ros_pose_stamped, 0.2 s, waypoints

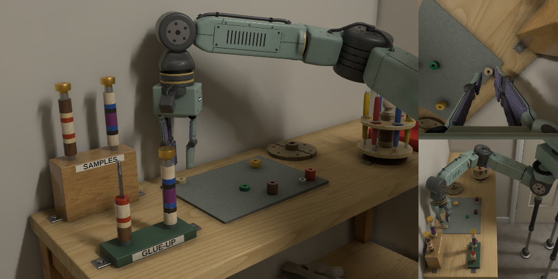R 770 -51 57, 0 0 -100, 96 26 0, 25. Camera 314 702 374, 44 -85 -30, -89 -45 -2
pose: {position: {x: 0.7697, y: -0.0510, z: 0.0566}, orientation: {x: -0.607, y: -0.795, z: -0.001, w: 0.001}}
gripper: {position: 0.0255}

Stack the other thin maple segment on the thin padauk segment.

pose: {position: {x: 0.7696, y: -0.0512, z: 0.0465}, orientation: {x: -0.607, y: -0.795, z: -0.001, w: 0.001}}
